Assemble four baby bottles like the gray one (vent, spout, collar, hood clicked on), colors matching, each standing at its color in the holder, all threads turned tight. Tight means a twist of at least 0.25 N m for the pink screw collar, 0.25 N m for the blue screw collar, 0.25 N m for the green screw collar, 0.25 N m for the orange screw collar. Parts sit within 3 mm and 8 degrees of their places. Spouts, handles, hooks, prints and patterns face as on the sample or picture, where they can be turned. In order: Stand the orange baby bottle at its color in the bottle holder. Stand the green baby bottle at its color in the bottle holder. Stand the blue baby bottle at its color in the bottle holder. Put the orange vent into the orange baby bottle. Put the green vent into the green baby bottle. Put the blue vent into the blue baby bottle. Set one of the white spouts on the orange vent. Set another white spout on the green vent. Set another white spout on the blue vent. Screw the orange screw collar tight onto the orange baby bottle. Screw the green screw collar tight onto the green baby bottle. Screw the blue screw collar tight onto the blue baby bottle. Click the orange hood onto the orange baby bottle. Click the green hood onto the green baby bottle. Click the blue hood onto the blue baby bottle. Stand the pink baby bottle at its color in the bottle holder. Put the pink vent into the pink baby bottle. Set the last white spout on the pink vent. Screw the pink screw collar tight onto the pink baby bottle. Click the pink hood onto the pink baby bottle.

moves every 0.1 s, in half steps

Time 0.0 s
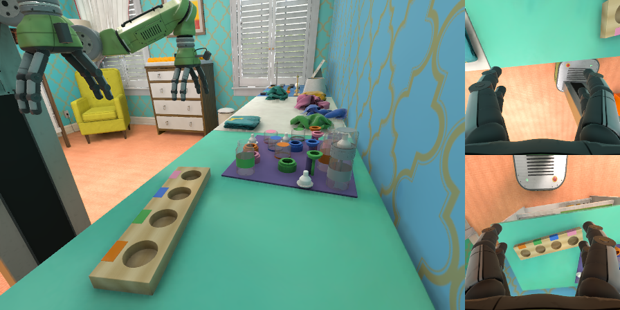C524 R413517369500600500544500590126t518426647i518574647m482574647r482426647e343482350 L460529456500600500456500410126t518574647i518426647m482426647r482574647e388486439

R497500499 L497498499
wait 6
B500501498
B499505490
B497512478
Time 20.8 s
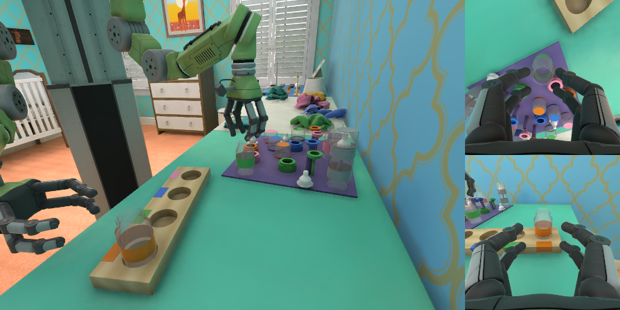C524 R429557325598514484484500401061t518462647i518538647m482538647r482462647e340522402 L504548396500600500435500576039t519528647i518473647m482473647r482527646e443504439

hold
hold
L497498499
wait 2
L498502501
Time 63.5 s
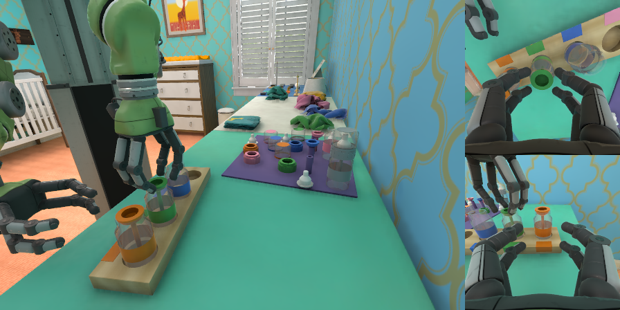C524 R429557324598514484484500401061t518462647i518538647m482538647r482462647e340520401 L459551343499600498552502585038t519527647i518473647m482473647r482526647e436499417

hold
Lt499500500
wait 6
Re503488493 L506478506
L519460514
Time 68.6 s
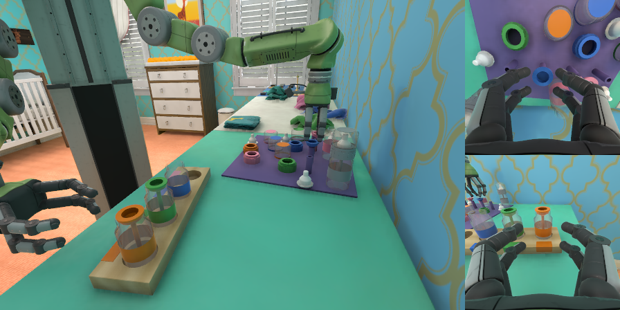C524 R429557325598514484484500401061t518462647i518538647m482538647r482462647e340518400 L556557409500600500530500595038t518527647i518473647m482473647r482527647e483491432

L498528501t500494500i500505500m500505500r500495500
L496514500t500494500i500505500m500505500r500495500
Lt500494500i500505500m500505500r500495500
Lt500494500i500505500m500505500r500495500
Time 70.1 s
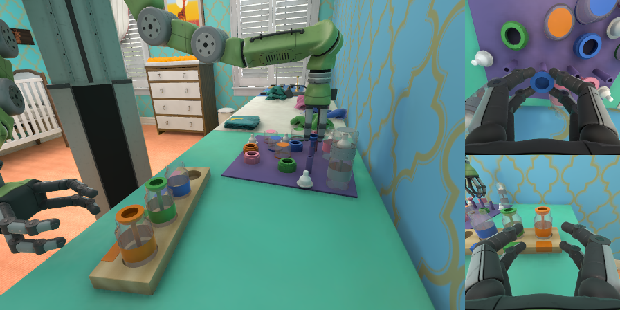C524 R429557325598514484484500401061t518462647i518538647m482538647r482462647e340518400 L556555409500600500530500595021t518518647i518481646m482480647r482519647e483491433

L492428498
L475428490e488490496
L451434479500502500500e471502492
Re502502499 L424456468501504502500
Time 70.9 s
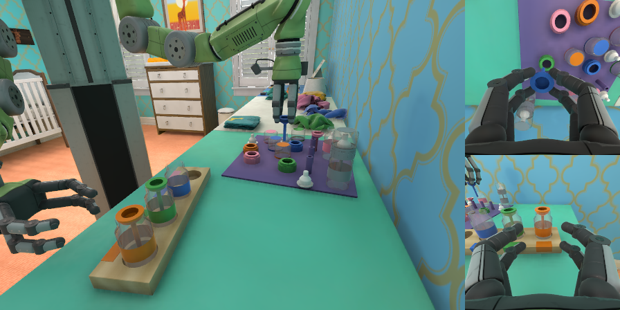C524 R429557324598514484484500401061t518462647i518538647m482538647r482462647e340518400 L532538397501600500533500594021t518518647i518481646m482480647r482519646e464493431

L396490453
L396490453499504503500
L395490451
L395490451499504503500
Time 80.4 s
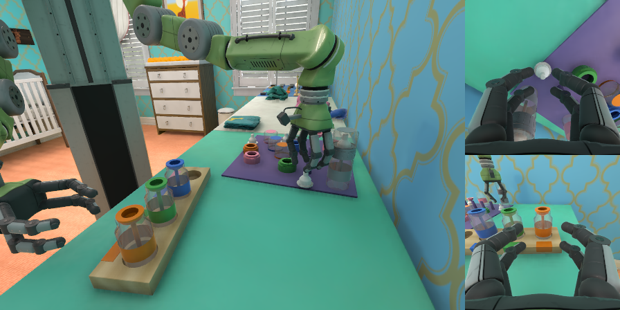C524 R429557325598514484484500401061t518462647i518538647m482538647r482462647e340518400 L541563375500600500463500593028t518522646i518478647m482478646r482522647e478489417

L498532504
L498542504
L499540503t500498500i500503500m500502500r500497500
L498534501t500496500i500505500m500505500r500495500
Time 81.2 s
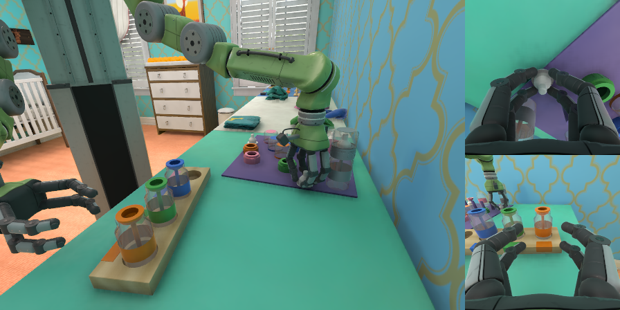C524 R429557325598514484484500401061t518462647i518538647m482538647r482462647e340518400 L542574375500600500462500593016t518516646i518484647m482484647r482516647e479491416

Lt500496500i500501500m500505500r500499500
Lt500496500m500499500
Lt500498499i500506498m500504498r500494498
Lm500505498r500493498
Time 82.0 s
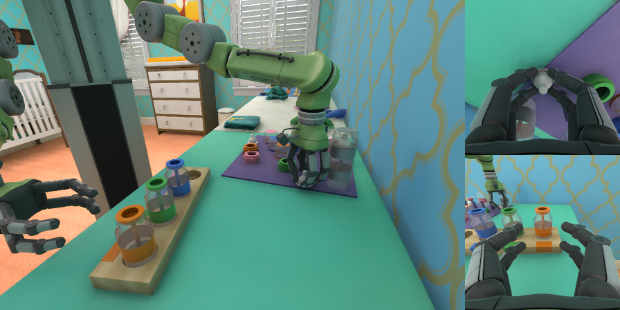C524 R429557325598514484484500401061t518462647i518538647m482538647r482462647e340518400 L541574375500600500462500593014t519514646i518485647m482486647r482516648e479491416

L497472502
L498446501
L498416501
L496398500e493482504
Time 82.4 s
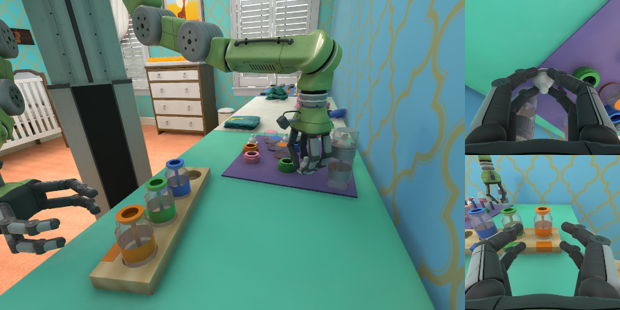C524 R429557325598514484484500401061t518462647i518538647m482538647r482462647e340518400 L542562375501600500462501593013t519514646i518485647m482486647r482516648e477490417

L488388496500502500500e493480500
Re501496494 L476394489501506502500e490474495
Re501502497 L449424469501516502500e475482490
L421460451501524502500
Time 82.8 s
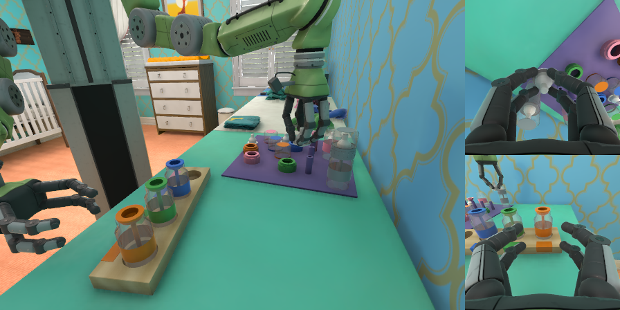C524 R429557325598514484484500401061t518462647i518538647m482538647r482462647e340518400 L534544371501600500470501595013t519514646i518485647m482486647r482516648e473486417

L403484442501530502500
L399494439500532500500
L399498439500530500500
L400500438501530502500
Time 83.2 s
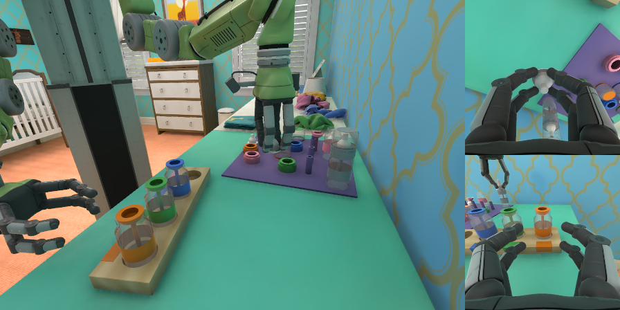C524 R429557324598514484484500401061t518462647i518538647m482538647r482462647e340518400 L514542358501600500491500600013t519514646i518485647m482486647r482516648e462489415

L400500438499530503500
L400500438499530503500
L402498440500532500500
L402498440500532500500
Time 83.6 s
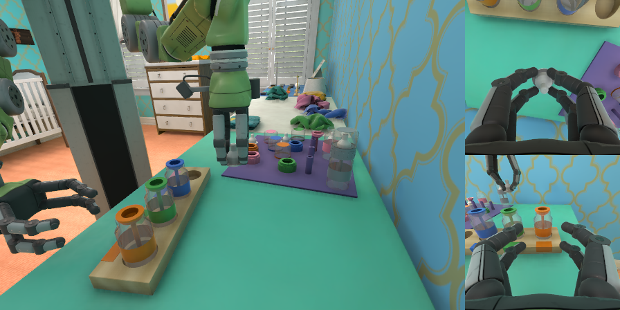C524 R429557324598514484484500401061t518462647i518538647m482538647r482462647e340518400 L496543346501600500511500599013t519514646i518485647m482486647r482516648e453489410

L400498441499530503500
L402496440499530503500e468498469
L402498440498530501500e468498466
Re502502499 L404498440500530500500e467498464
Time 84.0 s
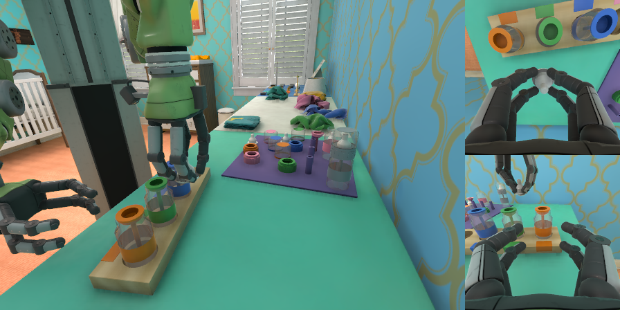C524 R429557325598514484484500401061t518462647i518538647m482538647r482462647e340519401 L473543332501600500535500594013t519514646i518485647m482486647r482516648e446489404

L405496442500530500500
L411498448498528501500
L431498459498522501500
L454498473498514501500
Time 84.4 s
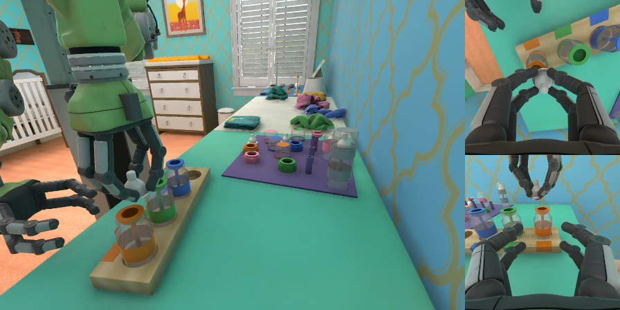C524 R429557324598514484484500401061t518462647i518538647m482538647r482462647e340519401 L458542322501600500550500586013t519514646i518485647m482486647r482516648e439487397

L477498486
L492500498
hold
hold
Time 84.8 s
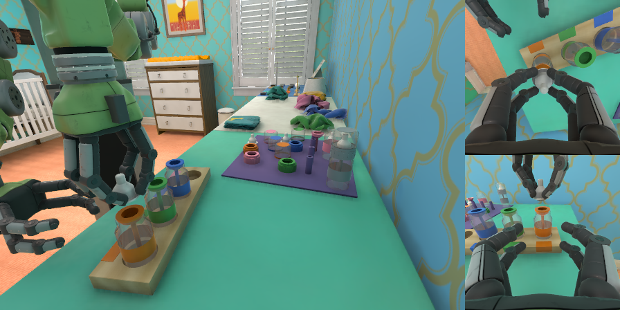C524 R429557324598514484484500401061t518462647i518538647m482538647r482462647e340519401 L455542320500600500553500585013t519514646i518485647m482486647r482516648e438487396

hold
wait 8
L502498503
hold
hold
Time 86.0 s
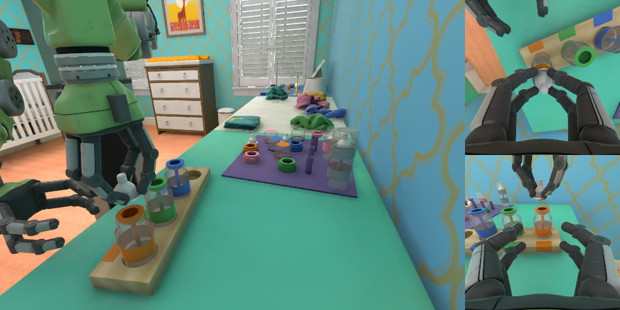C524 R429557324598514484484500401061t518462647i518538647m482538647r482462647e340519401 L455542320500600499552500585013t519514646i518485647m482486647r482516648e438487396

hold
L498504501503502498500
L499510498506502498500
L499516498
L500518500
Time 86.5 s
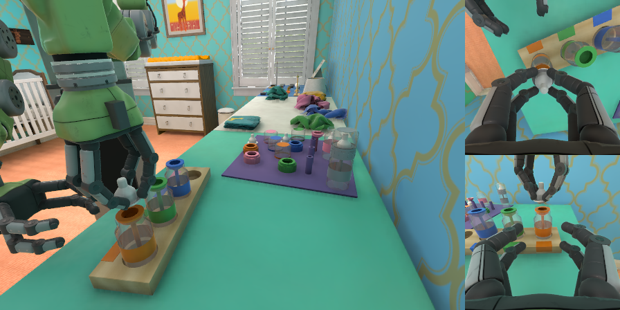C524 R429557324598514484484500401061t518462647i518538647m482538647r482462647e340519401 L455545320501600502553498585013t519514646i518485647m482486647r482516648e438486394

L499518503
L499514503
L499514503
L499512503
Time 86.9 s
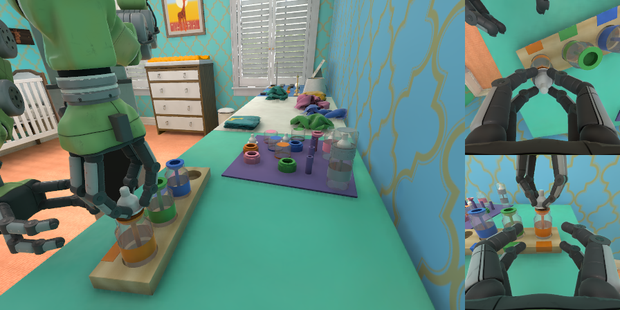C524 R429557324598514484484500401061t518462647i518538647m482538647r482462647e340519401 L455548320501600502553498585013t519514646i518485647m482486647r482516648e438488394

hold
hold
hold
L499496503
L498492501t500501500i500503498m500501499r500496498
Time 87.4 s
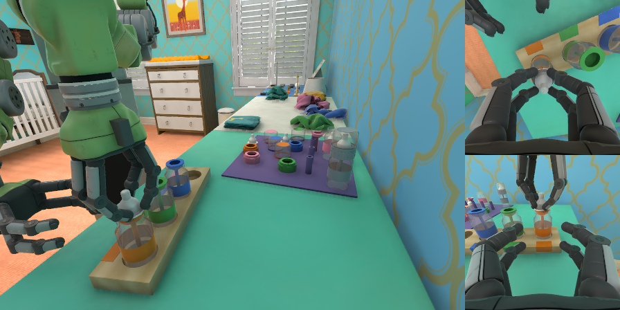C524 R429557324598514484484500401061t518462647i518538647m482538647r482462647e340519401 L455549320501600502553498585013t519514646i518485647m482486647r482516648e438488394

Lt500505500i500497499m500496500r500502499
Lt500508500i500494499m500492500r500505499
Lt500508500i500493500m500492500r500506499
Lt500504500m500494500r500505500
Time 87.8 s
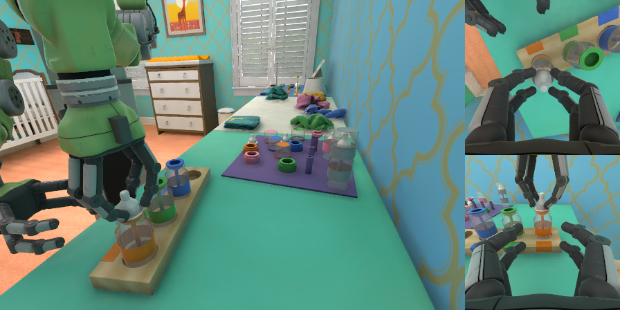C524 R429557324598514484484500401061t518462647i518538647m482538647r482462647e340519401 L455548320501600502553498585024t519521646i518481646m482481646r482520647e438488394

hold
Li500499500
L501494502
L500474504
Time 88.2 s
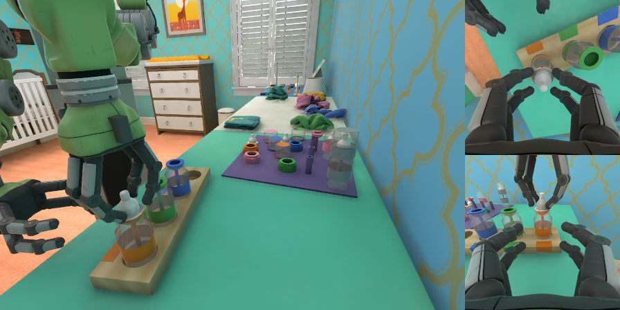C524 R429557324598514484484500401061t518462647i518538647m482538647r482462647e340519401 L455548320501600502553498585028t519522646i518478646m482478646r482522647e438488394

L503450508500498500500
L509434525500496500500
L519434545500494500500
L532464575500490500500
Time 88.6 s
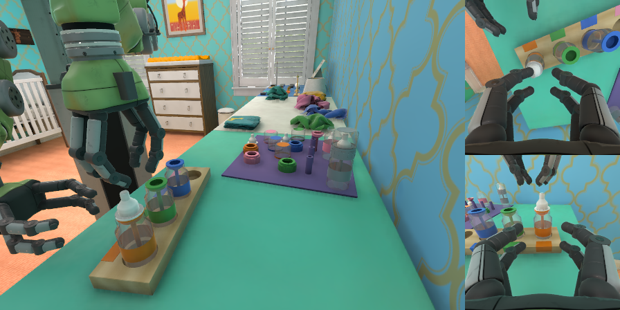C524 R429557324598514484484500401061t518462647i518538647m482538647r482462647e340519401 L458535326501600501550498586028t519522646i518478646m482478646r482522647e439484398

L543494596500486500500
L551514608500484500500
L554518606501484502500e507534577
L556522602501484502500
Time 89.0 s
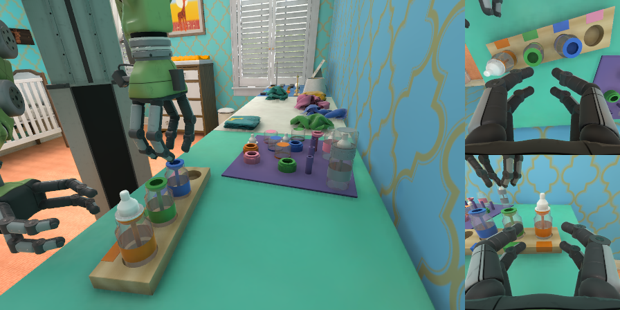C524 R429557325598514484484500401061t518462647i518538647m482538647r482462647e340519400 L468538347500600501541499591028t519522646i518478646m482478646r482522647e440490415

L561522598502486499500
L565520596502486499500
L566520595503484501500
L567520592500484500500
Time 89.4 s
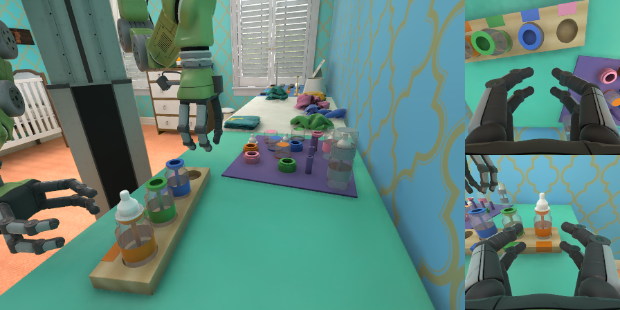C524 R429557324598514484484500401061t518462647i518538647m482538647r482462647e340519401 L482542367500600501530499595028t519522646i518478646m482478646r482522647e440495428

L567520592500484500500
L566520595502484499500
L566518595502486499500
L567520592502486499500
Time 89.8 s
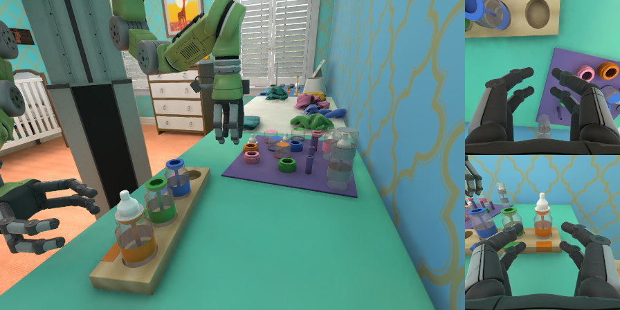C524 R429557325598514484484500401061t518462647i518538647m482538647r482462647e340519401 L495546384499600500521500598028t519522646i518478646m482478646r482522647e441498436

L567520592502484499500
L565518594501484497500
L562518596501486497500
L552518599502486499500
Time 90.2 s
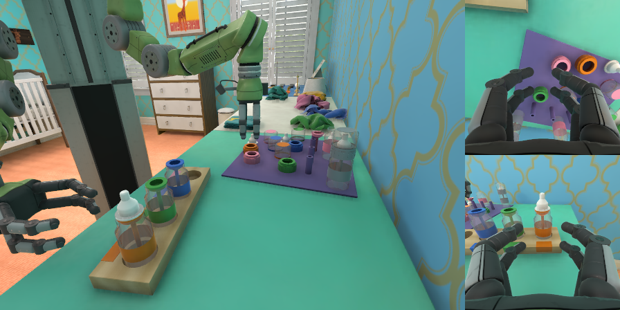C524 R429557324598514484484500401061t518462647i518538647m482538647r482462647e340519400 L510551406500600500509500600028t519522646i518478646m482478646r482522647e443500441

L541518604502484499500
L520520608499484498500
L503518612499486498500
L493518614502486499500
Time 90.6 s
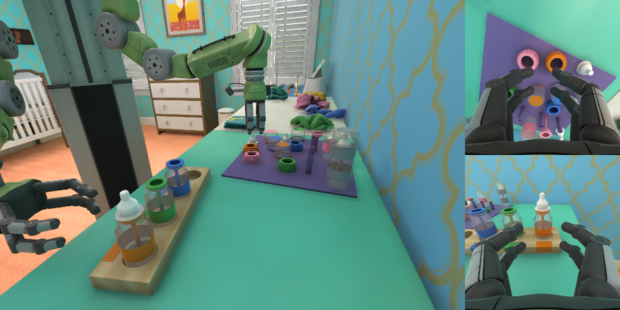C524 R429557325598514484484500401061t518462647i518538647m482538647r482462647e340519400 L514554426500600499499501600028t519522646i518478646m482478646r482522647e441503447

L490518614502486499500
L497520609502486499500
L506520601502486499500
L510522574502490499500
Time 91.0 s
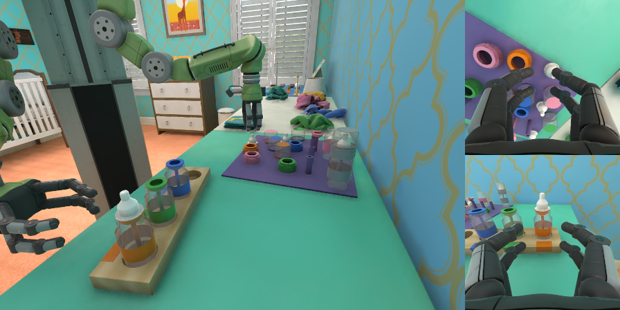C524 R429557325598514484484500401061t518462647i518538647m482538647r482462647e340519400 L514559451500600499488501599028t519522646i518478646m482478646r482522647e437505450

L509522547502494499500
L506514520
hold
hold
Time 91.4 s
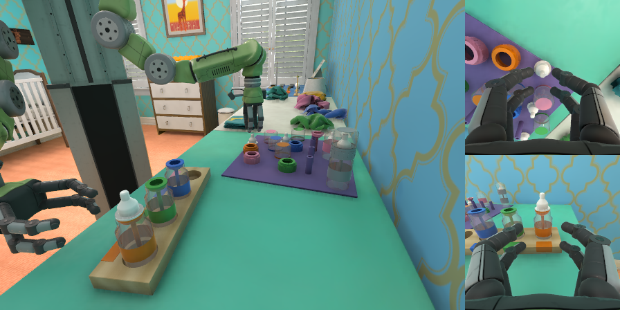C524 R429557324598514484484500401061t518462647i518538647m482538647r482462647e340519400 L515562454500600500487500599028t519522646i518478646m482478646r482522647e438506451

hold
hold
hold
hold
L498516501
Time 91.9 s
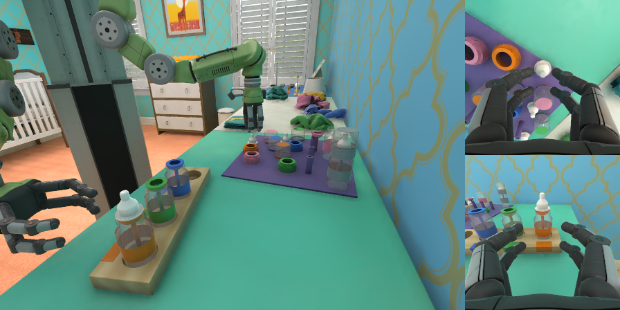C524 R429557325598514484484500401061t518462647i518538647m482538647r482462647e340519400 L515562454501600500487500599028t519522646i518478646m482478646r482522647e438506451

L497536502501500502500
L497546502
L497544502500500500500t500498500i500503500m500502500r500497500
L498536501t500496500i500505500m500504500r500495500
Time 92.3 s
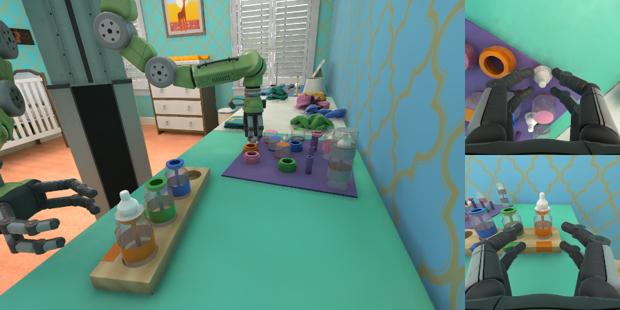C524 R429557324598514484484500401061t518462647i518538647m482538647r482462647e340519400 L515572455499600500487500599026t519521646i518479646m482478646r482521647e438509451

L498526501r500495500
L497514499t500496500i500505500m500504500r500495500
Lt500496500i500505500m500504500r500495500
Lt500496500i500505500m500504500r500495500
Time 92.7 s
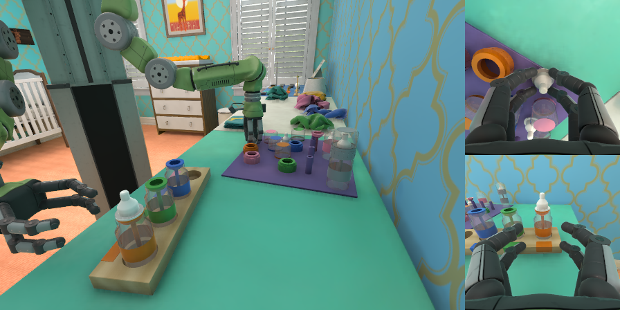C524 R429557325598514484484500401061t518462647i518538647m482538647r482462647e340519400 L515574454500600500487500599016t519516646i518484647m482483646r482516647e438510451

L497498502t500496500i500501500m500504500r500499500
Lt500501500i500500499m500505500
Li500500499r500500499
Lt500499500i500504499m500501500r500496499
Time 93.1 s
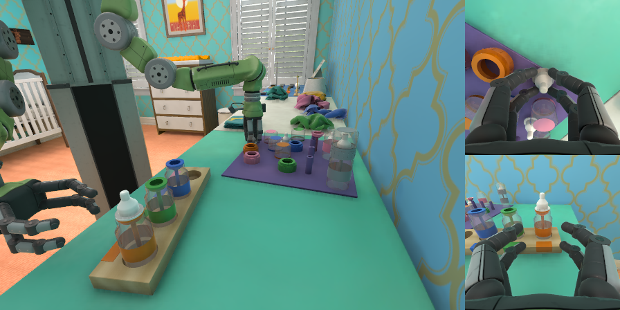C524 R429557325598514484484500401061t518462647i518538647m482538647r482462647e340519400 L515574454500600500487500599016t519516646i518484646m482487647r482516647e438510451

Lt500496499i500506498m500503498r500494498
hold
Li500506498
hold
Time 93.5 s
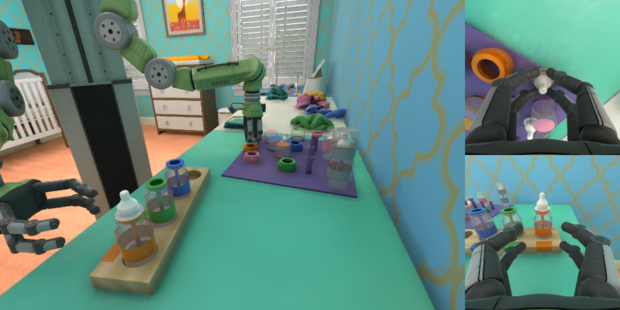C524 R429557325598514484484500401061t518462647i518538647m482538647r482462647e340519400 L515574454500600500487500599009t519513646i518488645m482489645r482511646e438510451

hold
L498476497
L495452489
L490444459
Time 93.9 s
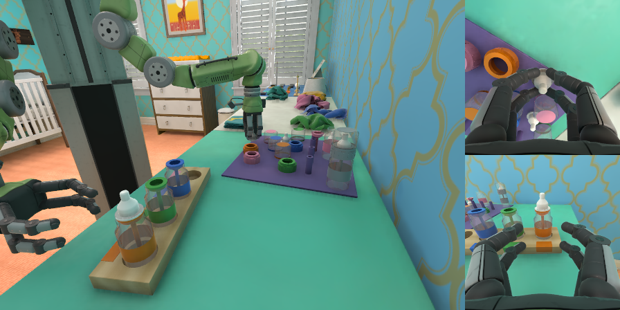C524 R429557325598514484484500401061t518462647i518538647m482538647r482462647e340519400 L514568452500600500487500599008t519512646i518489645m482489645r482511645e438509451

L487452425
L492464403
L500472393
L505476390
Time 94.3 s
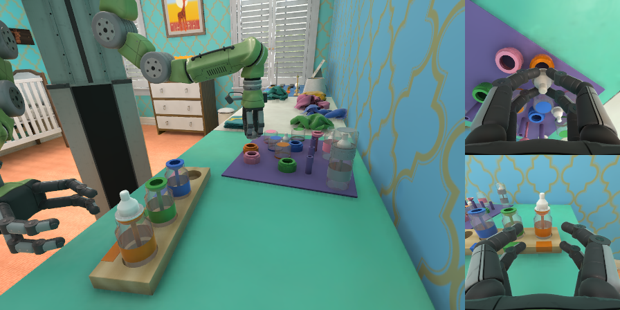C524 R429557324598514484484500401061t518462647i518538647m482538647r482462647e340519400 L514561432500600501487499599008t519512646i518489645m482489645r482511645e438505448

L505476390
L494476392
L481476393
L463476398
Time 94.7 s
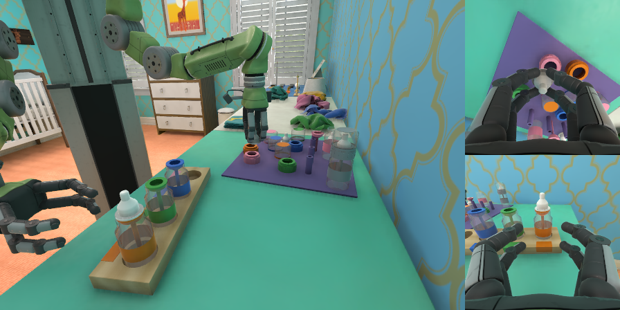C524 R429557325598514484484500401061t518462647i518538647m482538647r482462647e340519400 L512557409500600501486499599008t519512646i518489645m482489645r482511645e443502443

L446478406
L435478411
L430476414
L427478416
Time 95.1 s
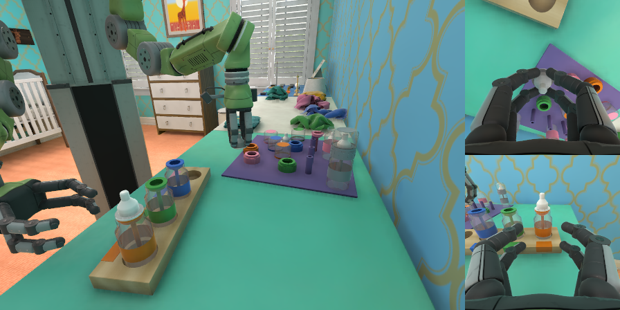C524 R429557324598514484484500401061t518462647i518538647m482538647r482462647e340519401 L500553392500600501486499599008t519512646i518489645m482489645r482511645e440499440

L428478418
L426478419
L425478417
L425478417
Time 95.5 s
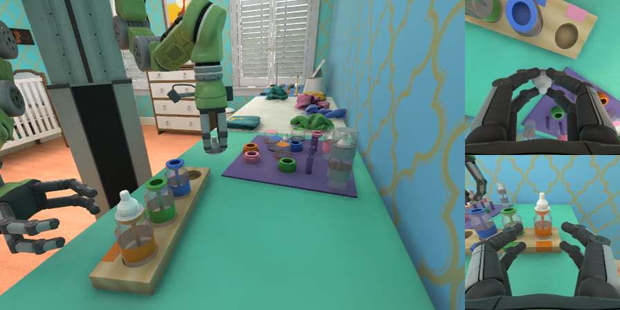C524 R429557324598514484484500401061t518462647i518538647m482538647r482462647e340519401 L485548375500600501487499599008t519512646i518489645m482489645r482511645e438495435

L427478416
L427482416
L427482416
L432484420
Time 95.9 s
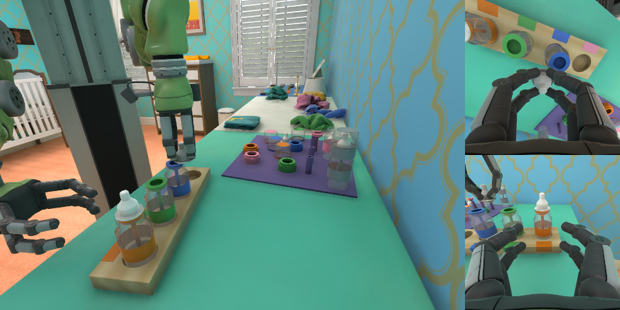C524 R429557324598514484484500401061t518462647i518538647m482538647r482462647e340519401 L470545357500600501487499599008t519512646i518489645m482489645r482511645e437491426

L438486423
L453490438
L469492456
L484496479
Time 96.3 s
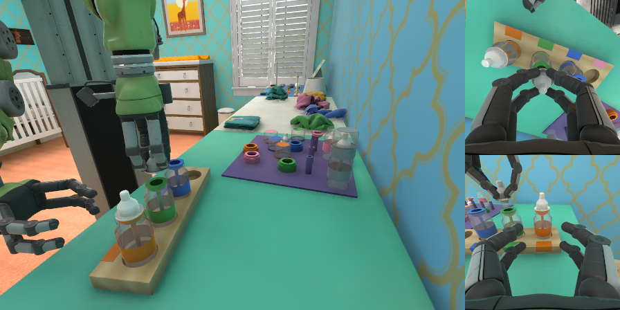C524 R429557324598514484484500401061t518462647i518538647m482538647r482462647e340519401 L459542342500600501487499599008t519512646i518489645m482489645r482511645e437488416

hold
hold
hold
hold
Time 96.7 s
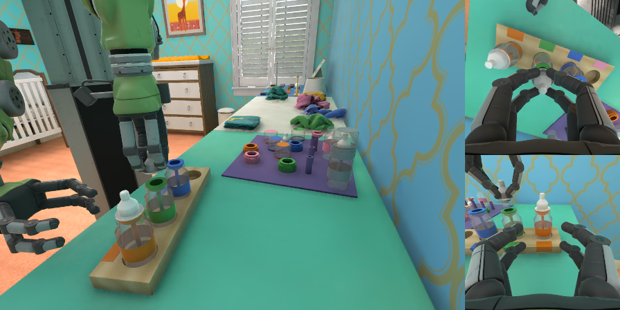C524 R429557324598514484484500401061t518462647i518538647m482538647r482462647e340519401 L459542342500600500487500599008t519512646i518489645m482489645r482511645e437488416

hold
hold
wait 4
L498504501
L497510502498500501500
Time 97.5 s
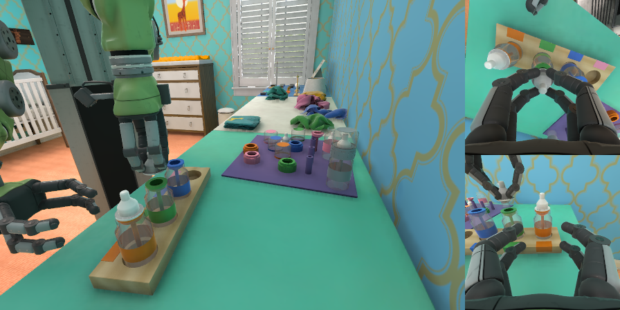C524 R429557324598514484484500401061t518462647i518538647m482538647r482462647e340519401 L459543342500600500487500599008t519512646i518489645m482489645r482511645e437488416

L497516502
L499518503
L501516502
L499516503
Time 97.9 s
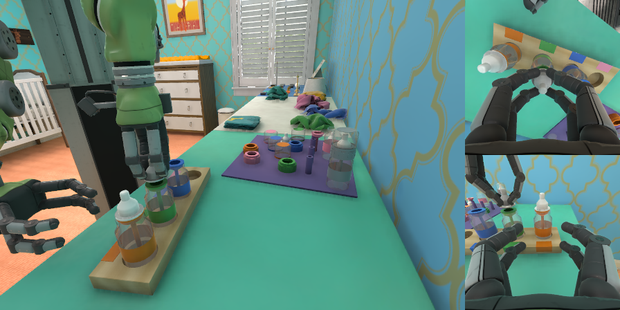C524 R429557324598514484484500401061t518462647i518538647m482538647r482462647e340519401 L459547342499600500487500599008t519512646i518489645m482489645r482511645e437490416

L498514501
L498512501
hold
L499502503
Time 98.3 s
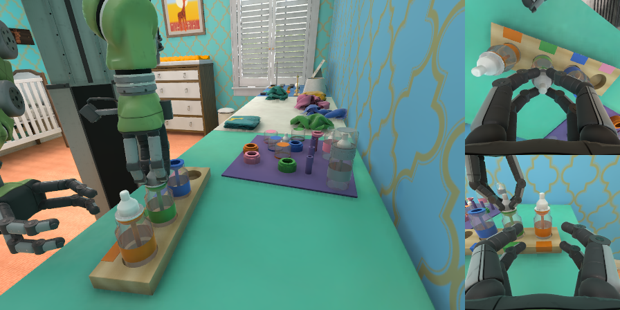C524 R429557324598514484484500401061t518462647i518538647m482538647r482462647e340519401 L459549342499600500487500599008t519512646i518489645m482489645r482511645e436491416

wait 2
L499496503t499500500i500501500m500499500
L498494501t500504501i500496501m500495501r500504501
L498494501t500508501i500491501m500491501r500509501
Lt500509501i500490501m500490501r500511501
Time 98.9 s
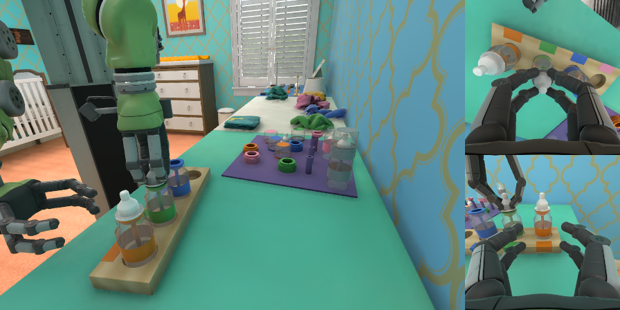C524 R429557324598514484484500401061t518462647i518538647m482538647r482462647e340519401 L458548342499600499486500599014t518516646i518486646m482485646r482514646e436491417

hold
hold
hold
hold
